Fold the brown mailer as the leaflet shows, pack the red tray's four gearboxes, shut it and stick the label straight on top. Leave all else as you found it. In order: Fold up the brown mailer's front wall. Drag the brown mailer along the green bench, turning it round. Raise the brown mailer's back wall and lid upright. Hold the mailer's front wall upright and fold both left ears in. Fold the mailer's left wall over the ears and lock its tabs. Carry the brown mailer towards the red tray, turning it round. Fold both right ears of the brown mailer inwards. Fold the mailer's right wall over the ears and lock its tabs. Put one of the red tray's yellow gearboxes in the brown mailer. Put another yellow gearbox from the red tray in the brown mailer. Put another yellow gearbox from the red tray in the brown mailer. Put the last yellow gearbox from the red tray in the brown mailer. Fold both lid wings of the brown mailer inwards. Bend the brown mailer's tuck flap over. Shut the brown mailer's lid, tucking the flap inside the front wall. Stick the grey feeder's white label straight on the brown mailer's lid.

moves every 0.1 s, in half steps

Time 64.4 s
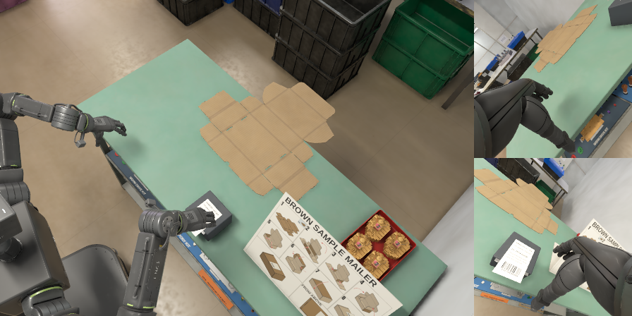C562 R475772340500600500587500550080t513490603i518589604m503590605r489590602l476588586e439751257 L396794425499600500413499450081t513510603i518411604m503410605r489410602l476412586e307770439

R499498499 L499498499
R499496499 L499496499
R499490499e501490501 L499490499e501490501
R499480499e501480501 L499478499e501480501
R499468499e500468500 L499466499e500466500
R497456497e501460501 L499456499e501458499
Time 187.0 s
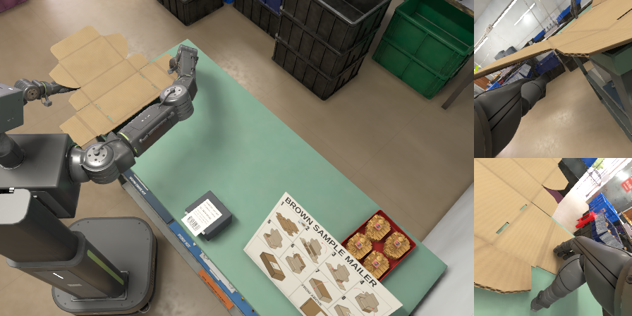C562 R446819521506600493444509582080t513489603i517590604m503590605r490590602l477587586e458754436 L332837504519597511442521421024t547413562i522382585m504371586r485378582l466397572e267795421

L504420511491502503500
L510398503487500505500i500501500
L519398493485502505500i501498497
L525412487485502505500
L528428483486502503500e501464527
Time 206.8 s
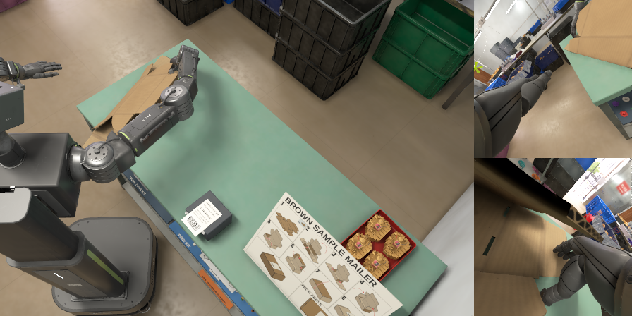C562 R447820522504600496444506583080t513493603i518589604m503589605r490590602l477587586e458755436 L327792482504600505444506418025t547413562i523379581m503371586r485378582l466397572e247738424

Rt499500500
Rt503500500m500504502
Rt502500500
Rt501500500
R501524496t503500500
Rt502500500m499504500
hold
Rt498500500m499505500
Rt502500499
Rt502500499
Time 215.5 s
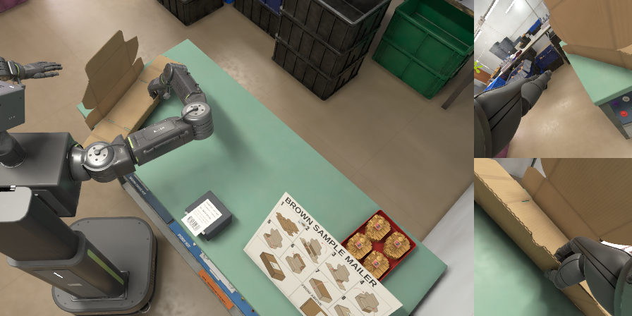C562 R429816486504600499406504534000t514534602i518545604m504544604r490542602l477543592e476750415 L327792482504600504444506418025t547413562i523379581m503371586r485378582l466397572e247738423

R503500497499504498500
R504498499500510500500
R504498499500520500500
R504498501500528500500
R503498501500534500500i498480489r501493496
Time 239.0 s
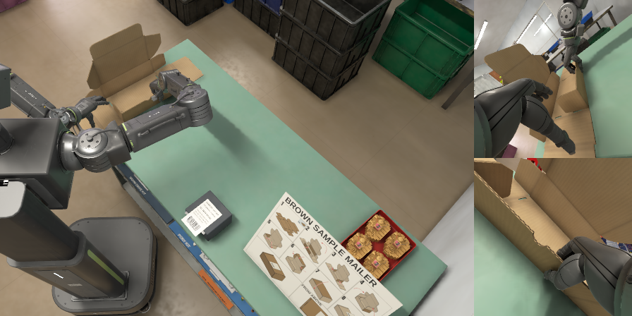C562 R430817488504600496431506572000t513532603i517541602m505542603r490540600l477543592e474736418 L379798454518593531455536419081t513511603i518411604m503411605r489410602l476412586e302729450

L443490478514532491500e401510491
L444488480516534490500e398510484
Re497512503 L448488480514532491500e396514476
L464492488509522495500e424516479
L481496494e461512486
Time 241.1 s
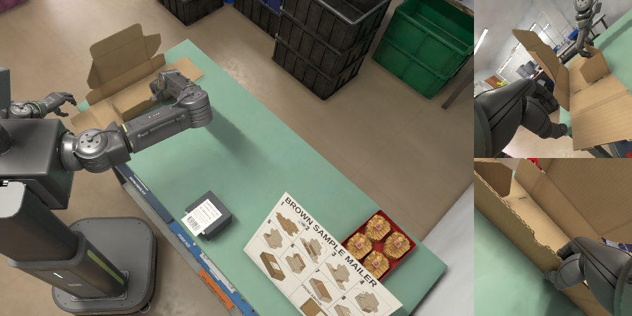C562 R430817488504600496431506572000t513532603i517541602m505542603r490540600l477543592e475737417 L350802463522592532449539423036t513487605i518439605m503439605r489438602l477437592e261736437

L475526554495490504500t500499500i500501500m500501500
L484528555493488505500t500499500e512496509
L494530553493488505500t499500500e525498516
L510532552495488504500
L522532549495488504500t500499500
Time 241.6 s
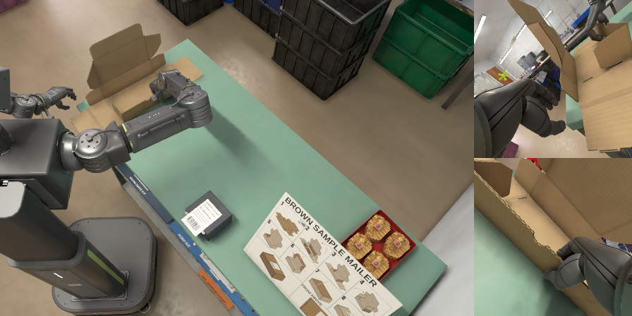C562 R430817488505600496431506572000t513532603i517541602m505542603r490540600l477543592e475736417 L346809475516594529455533417029t512482604i518441605m503440605r489440602l477438592e264736438

L532532546495488504500
L538532541493488505500
L543534536495490504500
L544532527495490504500e564518524
L536524504
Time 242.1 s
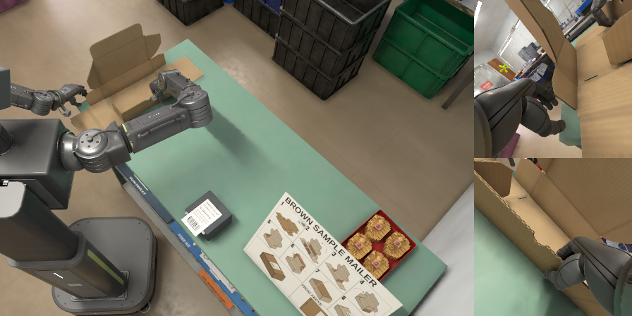C562 R430817488505600496431506572000t513532603i517541602m505542603r490540600l477543592e474736417 L354816484511596526461528412028t513481604i518441605m503440605r489440602l477438592e276740444

L529512481
L521504465
L522502460
L529502462502498499500
L540502462504496499500e537518508
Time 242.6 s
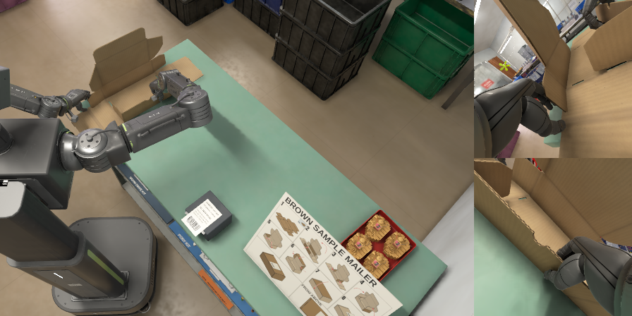C562 R430817488504600496431506572000t513532603i517541602m505542603r490540600l477543592e474736417 L360818478510596526462528412028t513481604i517441605m503440605r489440602l477438592e281743445

L549502470504494499500
L549500478506494498500
L540500488i501498500
L525502493i501495500
L514502497i502494501
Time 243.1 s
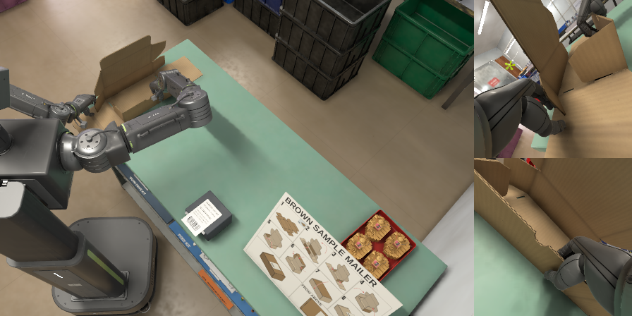C562 R430817488505600496431506572000t513532603i517541602m505542603r490540600l477543592e474736417 L367818473511595529467531411026t513481604i516445604m503440605r489440602l477438592e288747446

Li502493501
Li503493501
L511502500497504499500i503493501
L506500498493504488500i504493501
L497500499487504475500i504496501
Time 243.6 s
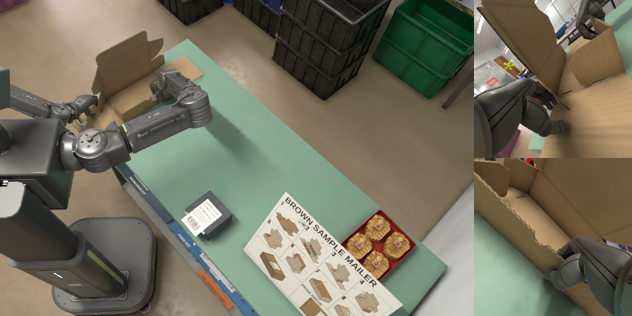C562 R430817488505600496431506572000t513532603i517541602m505542603r490540600l477543592e474736417 L368818473513595528467531411029t513481604i518438605m503440605r489440602l477438592e288748446

L490498497483502464500e444510482
L488500496479502461500i501499501
L490500495479502459500i500501500
L494500494479502461500i500502500
L506500494487498471500i500502500
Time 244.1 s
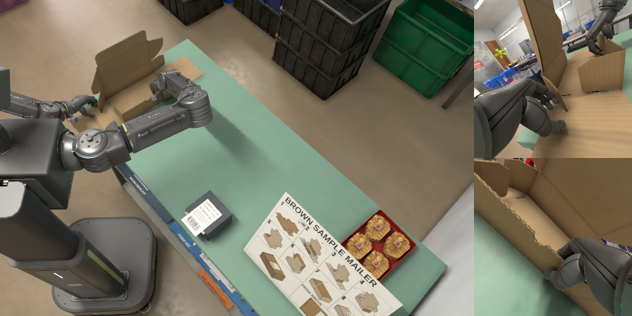C562 R430817488505600496431506572000t513532603i517541602m505542603r490540600l477543592e474736417 L367817471540591514474526407030t513481604i520437606m503440605r489440602l477438592e276751441

L523498494496492484500i499502500
L534498494506488500500i499502500e538516510
L536498493510486511500i499502499e554508519
L534498494513486519500
L532498495512488521500
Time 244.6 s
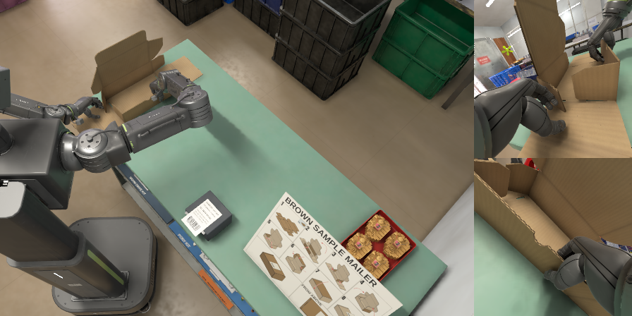C562 R430817488505600496431506572000t513532603i517541602m505542603r490540600l477543592e474736417 L373817470540589520481529406028t513481604i518441605m503440605r489440602l477438592e281755442

L522498496
L512498498505496509500
Li499499500
L501500502
hold
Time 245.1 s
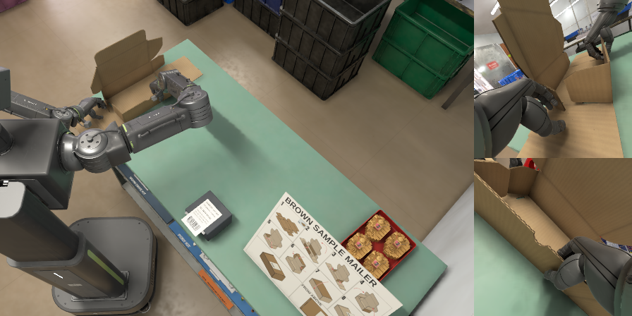C562 R430817488505600496431506572000t513532603i517541602m505542603r490540600l477543592e474736417 L375816469533591525483532407028t513481604i517441605m503440605r489440602l477438592e287756444

Li500499501
L503502503
L516500509505494507500
L529498515510490516500
L539498520516486520500i501498500
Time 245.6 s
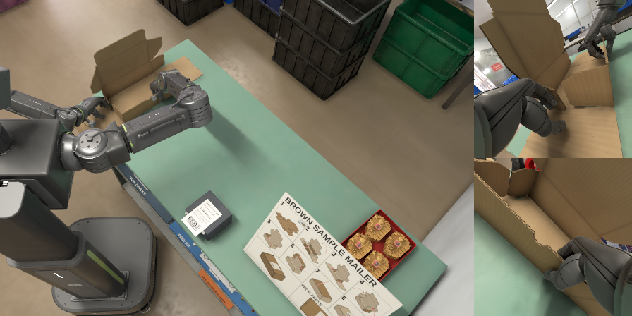C562 R430817488505600496431506572000t513532603i517541602m505542603r490540600l477543592e475736417 L378816471528592529484534407028t513481604i517441606m503440605r489440602l477438592e291756444

L543498525517486524500e584502508
L545498535520484527500e596496506
L543498548520484531500e624446515
L532498559517486524500e604444511
L519494565513490512500i500501500e559468504
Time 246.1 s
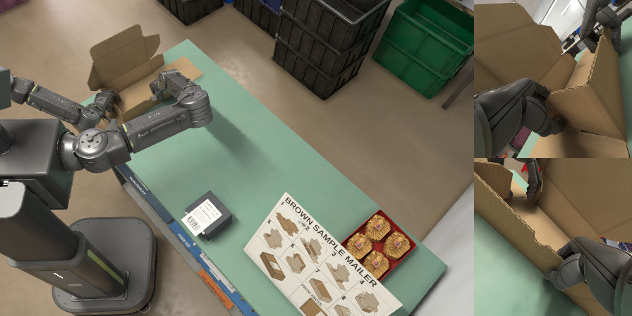C562 R430817488504600496431506572000t513532603i517541602m505542603r490540600l477543592e474736417 L386816481507590543487544411029t513481604i518440606m503441605r489440602l477438592e313751447

L506494557e509508497
L498498547e485524495
L496500529e488520496
L495502517
Lr500498500
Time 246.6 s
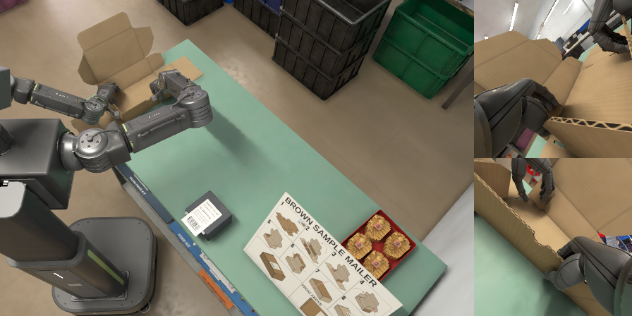C562 R430817488505600496431506572000t513532603i517541602m505542603r490540600l477543592e474736417 L386815488506589545488545412028t513481604i518441606m503440605r490441602l477438592e313753446

L498498501
L500484483e487508498
L500466466r500498500e502462510
L493456456500504500500r500498500e511422517
L485454459500508500500r500499500e514394521
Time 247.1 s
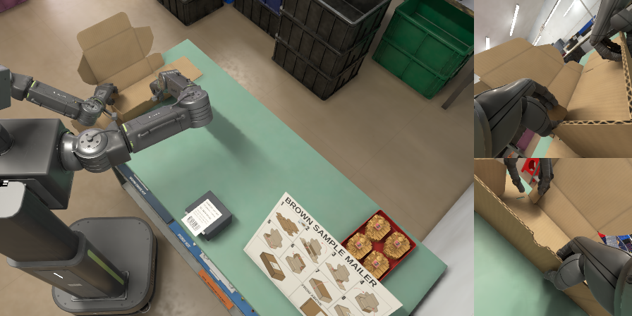C562 R430817488504600496431506572000t513532603i517541602m505542603r490540600l477543592e475736417 L386809483507589545487546412028t512481604i518441606m503440605r490439602l477438592e313748447

L482454462498510501500r500501500e507396514
L479456461499512503500t500503500i500497500m500497500r500498500l500498500e499412509
Re496506506 L479456442499522503500t500508500i500491500m500492500r500492500l500493500e487422505
L476458417501534502500t500513500i500486500m500487500r500487500l500487500e474432503
L468464401500542500500t500517500i500484500m500484500r500484500l500485498e454450502
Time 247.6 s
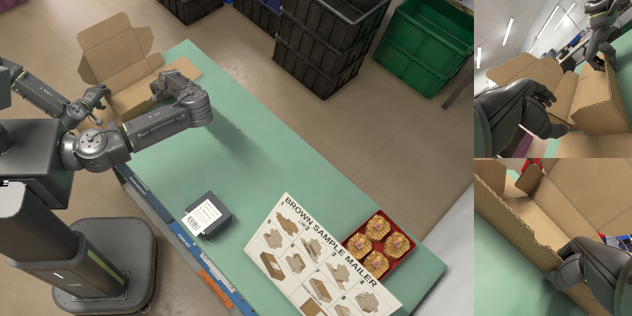C562 R430817488504600496431506572000t513532603i517541602m505542603r490540600l477543592e474736417 L382800470514588545473547416048t512491604i518429606m503430605r490429602l477427592e311729449

L458472396500546500500t500514500i500487500m500487500r500487500l500489497e426482501
L445484396500546500500m500492500e396518500
L443488406500544500500e382540492
L457494433499532498500e409534490
Le450520492
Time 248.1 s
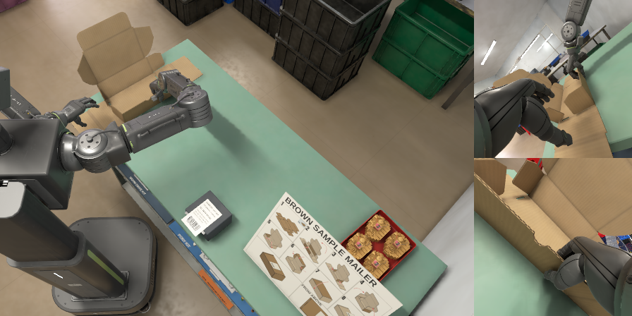C562 R430817488505600496431506572000t513532603i517541602m505542603r490540600l477543592e474736417 L372796450527588539449547428070t512502604i518419606m503420605r490419602l477420590e292731449

hold
L500502500
hold
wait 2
L462514490508508493500t500506500i500494500m500494500r500494500l499494497e434544481
L427530480516518486500t500508499i500491499m500491500r500491500l499493496e370580453
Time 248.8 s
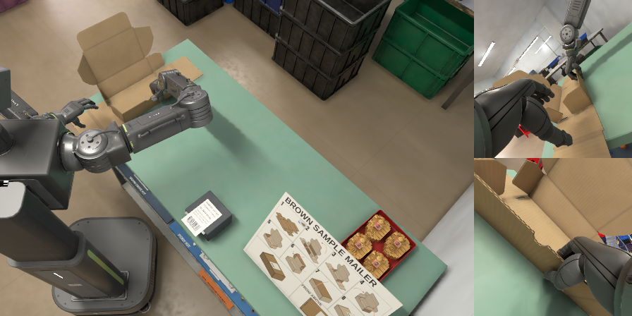C562 R430817488505600496431506572000t513532603i517541602m505542603r490540600l477543592e474736417 L372796450527588539448547429071t512502604i518419606m503419606r490419602l477419590e288733448

L414558474522524479500t500507499e342612427
L430580476523526477500e364618413
L462600482523526477500e401624408
L488608490522526479500l499497498e438622412
L520588514516520486500e481606435
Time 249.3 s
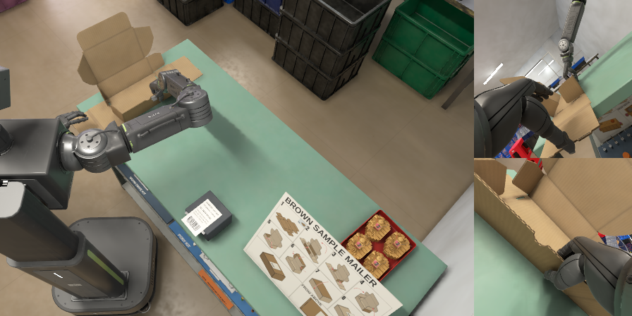C562 R430817488505600496431506572000t513532603i517541602m505542603r490540600l477543592e474736417 L360812446549574546446567449081t512510603i518412605m503411605r489410602l477415587e262758431

L545556537e514574469
L547510541500504500500e523532498
L534474530497500503500e516496514
L522446520492500507500e505464526
L522436520490500512500t501493503e508446535
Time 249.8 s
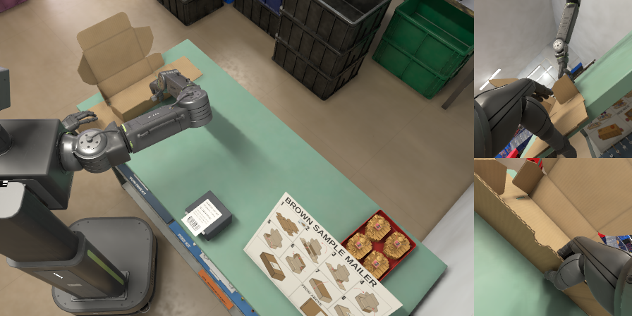C562 R430817488505600496431506572000t513532603i517541602m505542603r490540600l477543592e474736417 L366815451552573545444568453081t512518600i518412605m503411605r489410602l477415587e264765429

L528434524485500516500t502490504e521434546
L534438528485500518500t502489504e531428550
L542440534488500513500t502490504e539432550
L550442539t502491503
L558450549t502493502
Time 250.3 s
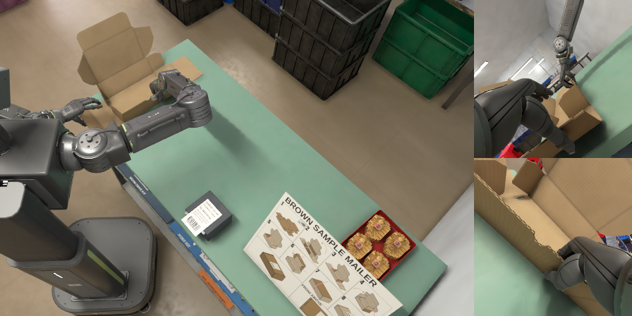C562 R430817488505600496431506572000t513532603i517541602m505542603r490540600l477543592e474736417 L373801457544582537438557447081t512509604i518412605m503411605r489410602l477415587e270750439

L562462554
L565478555t501498501e562476531
L562492554t501498501e562490524
L555504546t501497501
L543508537t500497501
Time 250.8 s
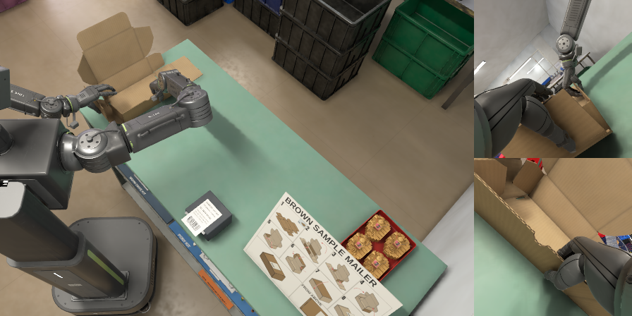C562 R430817488505600496431506572000t513532603i517541602m505542603r490540600l477543592e474736418 L386797468543582537437557446081t514510604i518412605m503411605r489410602l477415587e283746445

L528506524t500497501
hold
hold
Lt499498501
hold
L496500499i500501501m500502500r500503500l500499500
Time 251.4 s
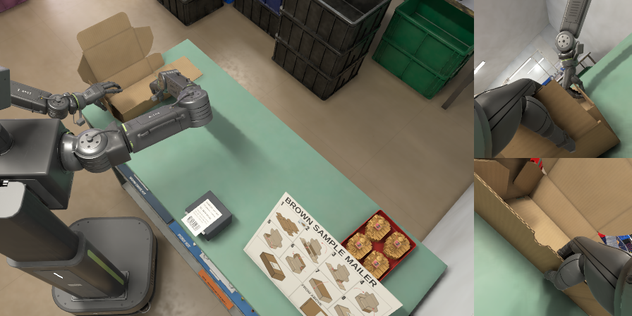C562 R430817488505600496431506572000t513532603i517541602m505542603r490540600l477543592e474736417 L390797470544582537438557447081t513509604i518412605m503411605r489410602l477414587e286747446

L466488483t499492502i500504501r500507500l500503501
L433476461501500502500t499497501i500503501r500502500l500502501e433476484
L404470441497500503500t500496501i500501500m500499500r500504500l500503501e412464474
L392474431496500506500t500492502i500503501m500501500r500503500l500502501e402460465
L388486426492500507500t500491502i500504501m500502500e398468454
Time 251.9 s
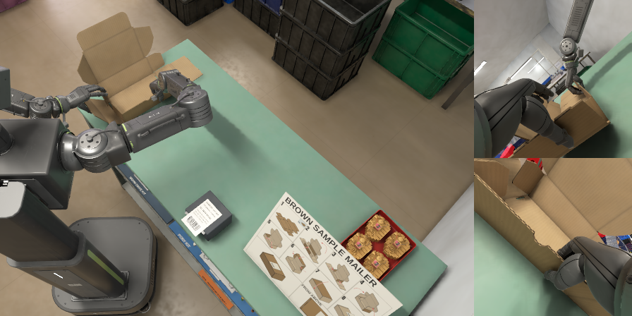C562 R430817488505600496431506572000t513532603i517541602m505542603r490540600l477543592e474736417 L376793462542583537437556446077t513504605i518416606m503412605r490417602l477418588e272742442

L389500423491500510500t500491501i500504501e399478445
L396522423490500512500t500493501i500503501m500502501e408494440
L407544425490500512500t500494500i500503500m500502500r500501500e423508441
L426572437490502512500t500508498i500497499r500502500l500505502e440538441
L450590456489502510500t500504497i500502498m500506499r500507500l500508503e461558450
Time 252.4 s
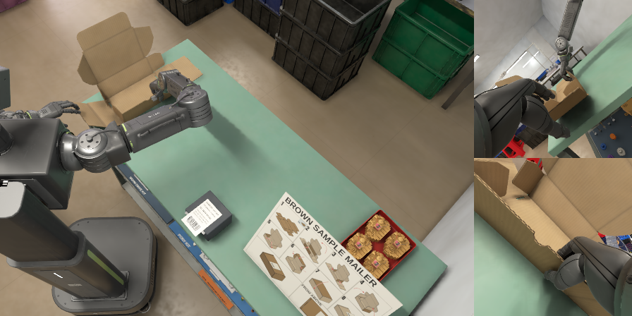C562 R430817488505600496431506572000t513532603i517541602m505542603r490540600l477543592e474736417 L354798446536588531433547443064t513494606i518421607m503416606r490419602l477419589e254742430

L488598490491500510500t500499498i500507499m500511500r500505500e501562485
L524588519493500509500t500492499i500509499m500512500r500506500l500507501
L559564538497500503500t500496500i500504500m500510500r500505500
L578538546501500497500t500496500i500504500m500505500r500505500l500505500
L586516554506500494500t500496500i500505500m500505500r500505500l500503500e578528544
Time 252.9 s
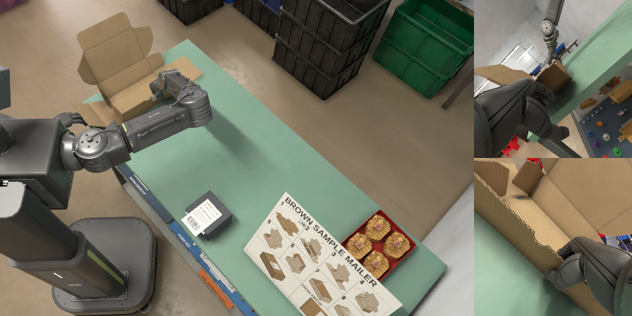C562 R430817488505600496431506572000t513532603i517541602m505542603r490541600l477543592e474736417 L359815448532591527431542441051t513492604i518428606m503430605r490428602l477430592e260754432

L586502562506500494500m500504500r500505500
L579488565504500494500t500497500i500501500m500501500r500505500
L568476558503500497500t501485498i500507499m500504499
L556466550504500494500t502473494i500514498m500508498
L547464541508500493500t502472492i499516497m500509498e535488519
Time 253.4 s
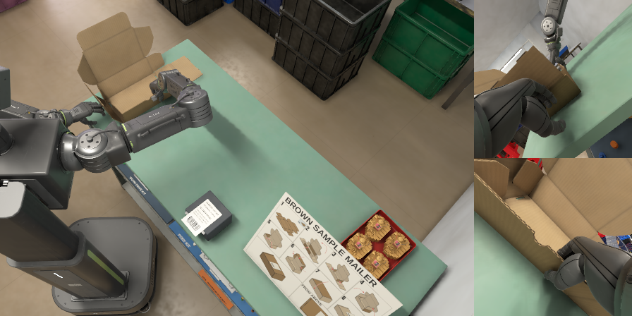C562 R430817488505600496431506572000t513532603i517541602m505542603r490541600l477543592e474736417 L375813460536588530433547443025t514476603i518439605m503437604r490434602l477432592e275755440

L534466530512500485500t499511502i500496501m500497501e517506505
L525466523518500479500m500493502e501524491
L519470518524500472500r500498500e492548477
L519470518527500469500t499506501i500499500m500497501r500502500l500503500
L520476520527500469500t500501500i500501500m500498500r500501500l500502500
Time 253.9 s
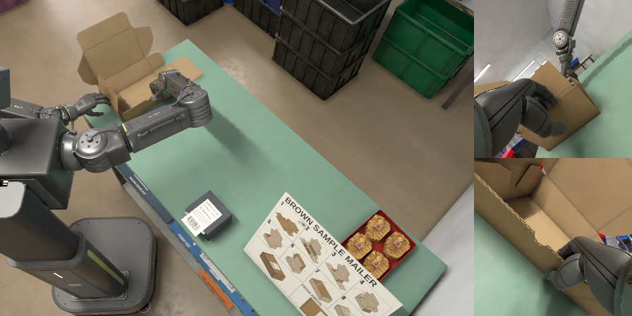C562 R430817488505600496431506572000t513532603i517541602m505542603r490541600l477543592e474736417 L382805466549577542441564450037t513485605i518436605m503436605r490434602l477433592e276760438

L523482522525500470500t500499500i500501500m499500500r500503500l500503500
L525494523520500474500t500499500
L524504519518498479500m500501500l500501500
L516508514
L509506507506500494500
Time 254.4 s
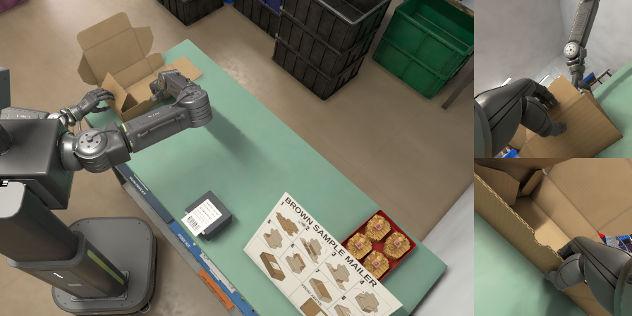C562 R430817488505600496431506572000t513532603i517541602m505542603r490541600l477543592e474736417 L386802470561560552454580461033t513484605i518439605m503437605r490437602l477435592e278771433

hold
L503504503i500497501
hold
Li500496501m500500501
hold
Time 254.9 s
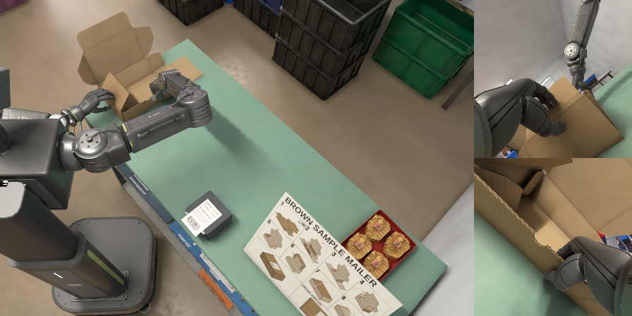C562 R430817488505600496431506572000t513532603i517541602m505542603r490541600l477543592e474736417 L387803471562559553455581462034t513484605i517439605m503437605r490437602l477435592e278772432

hold
L502506512488500513500t500502500i501495500m500498500r500498500l500498500e505474519
L503510520479500525500e510450535
L507516521472500534500t500503500i500497499m500496500r500497500l500497500e521432548
L512522515469500537500i500500499m500496501
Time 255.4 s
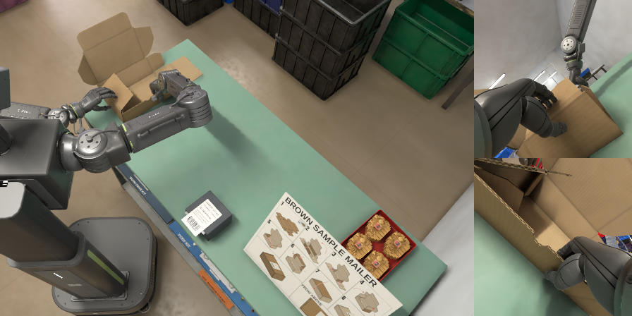C562 R430817488505600496431506572000t513532603i517541602m505542603r490541600l477543592e474736418 L387804472555569547447573456040t513486605i518433606m504435604r490435602l477433592e280766437

L514526510467500538500m500496501
L515528505467500538500t500499500i500503500m500500501r500501500l500501500
L516532503467500538500t500494499m500502501r500501500
L515540499466500540500t501486498i500508500m500506501
L513554500466500540500t502479495i500513499m501508500
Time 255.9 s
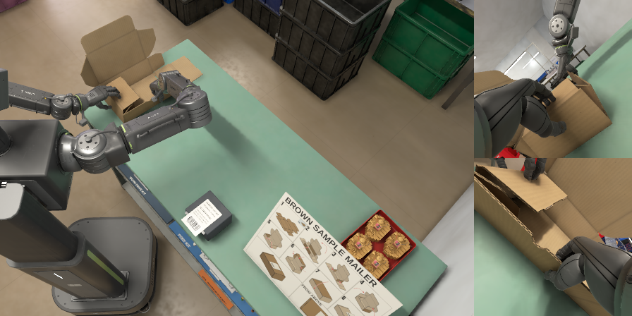C562 R430817488505600497431505572000t513532603i517541602m505542604r490541600l477543592e474736417 L388805473538586533435551444041t513484604i517430605m502429604r490434602l477433592e288749446

L510570498466502540500t502482495i501515499m501510500r500501500l500499500
R505508509498500501500 L505506509500500500500t499513502i501505502m502506502r500501500e497504499
L503508509504500494500i501506503m502507503e487522494
Li502507502m502509503e492522495
R501508502m499491495 Li502505500m502507501
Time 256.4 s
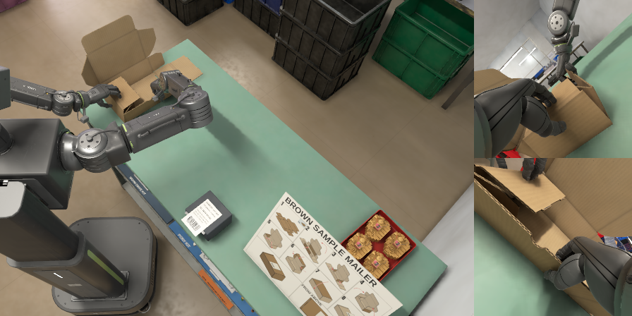C562 R430817489504600497431505573000t513532603i517541602m506542604r490541600l477543592e475736417 L389804474534589530433545441038t513485605i517435606m503433605r489435602l477432592e289746447

Lr500499500
hold
R500500500500500500500 Li500502500
Li500501500
hold
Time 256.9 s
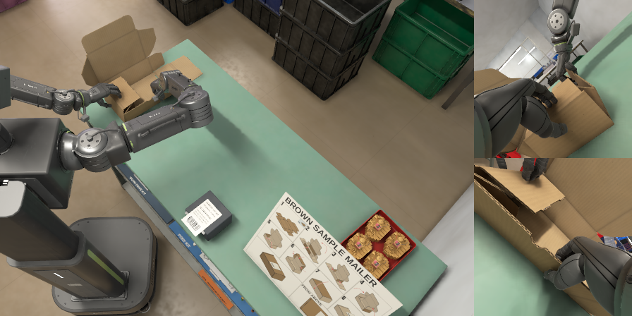C562 R431817489503600497431504573000t514532603i517541602m507543604r490541600l477543592e475736416 L389804474532590530432544441039t512487605i518436606m504435605r489434602l477432592e290745447

hold
R500500500500500500500 Li499501499
Li499500499
Rm497490494 Lm500504500
Li500499500
hold
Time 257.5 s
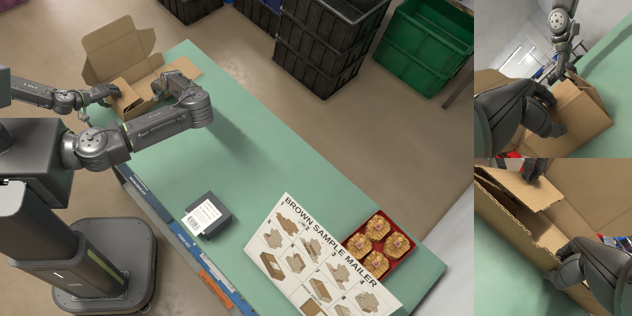C562 R431817489503600498432503573000t514532603i517541602m507543604r490541600l477543592e475736416 L389804474532590530432544441040t512487605i518436605m504434605r489434602l477432592e290745447

Rt502521490i500491496m498494497r500499500 Li500499501
Rt499500500i500499500m500499500r500500501 Li500499500m500504501
Rt500499500i500501500m500501500r500501500l500501500 Li500499500
Rt500499500i499502500m501502500r500502500l500502500
Rt500500499i500502500m501503500r500503499l500503500
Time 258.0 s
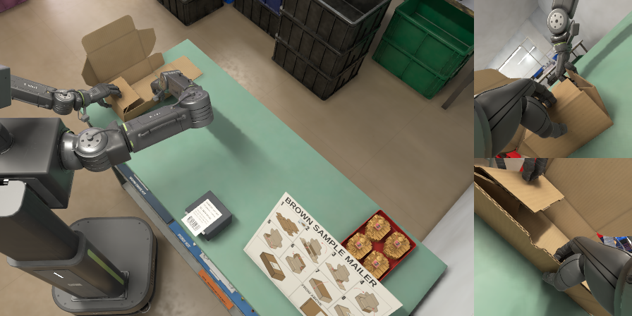C562 R431817489503600498432504573002t514529603i518543603m507544604r490542601l477544592e475736416 L389804474532590530432544441040t512487605i518434605m503434605r489434602l477432592e290745447

Rt500499499i500503500m501504500r500504500l500504500
Rt499492501i500513502m501510501r500512501l500514500
Rt499487501i500516502m498513501r500515502l500514500
Rt499487501i500513502m498511501r500513501l500509500
Rt499490500m497507500l500507500
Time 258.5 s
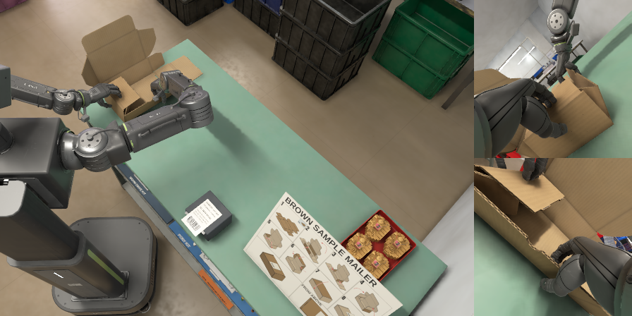C562 R431817489503600498432504573027t513517604i518558605m506557605r490558602l477559592e475736416 L390804474532590530432544441040t512487605i518434605m503434605r489434602l477432592e290745447

Rt499497500m497503500r500503500l500504500
Rt500502500i500501500
Rt500504500
hold
R499488498499500498500
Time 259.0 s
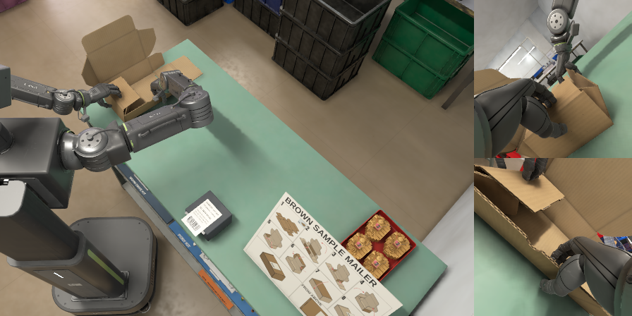C562 R431817489503600497431504573031t513517604i518560605m503560605r490560602l477563592e475736416 L390804474532590530432544441040t512487605i518434605m503434605r489434602l477432592e290745447

R501468496
R502446493499498498500
R504432492 L499512496m501504502
R504426492
R506424494
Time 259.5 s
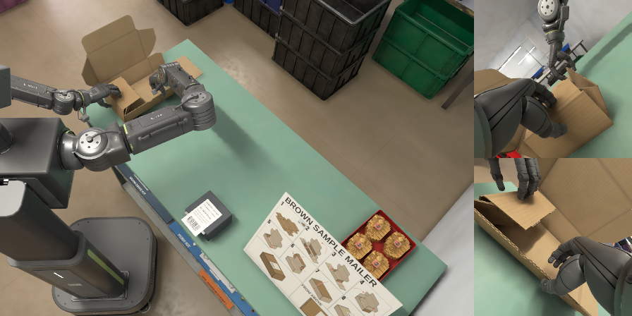C562 R431805487504600497431505572030t513517604i518560605m503560605r490560602l477563592e478732412 L389804474532590530432544441040t512487605i518434605m503434606r489434602l477432592e290745447

R496416495501500502500t500494500i500507500m500507500r500507500l500506500
R478404497505498507500t500491500i500510500m500510500r500511500l500509500
R462394501508498510500e505474485 Lm501504500
R452388502511496513500l500505500e503470490
R450386503511496513500e501472496
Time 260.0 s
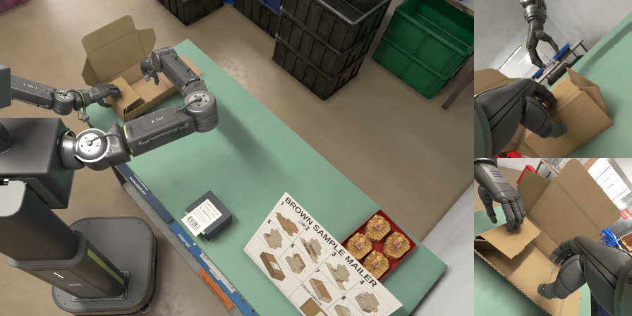C562 R425783488498600503430497571048t512509604i518570605m503570605r490571602l477573592e480727408 L389804474532590530432544441040t512487605i518434605m503434605r489434602l477432592e290745447

R449384501511496513500
R450388508511496513500
R445392518511496513500
R440402534511496513500
R434414554512496515500
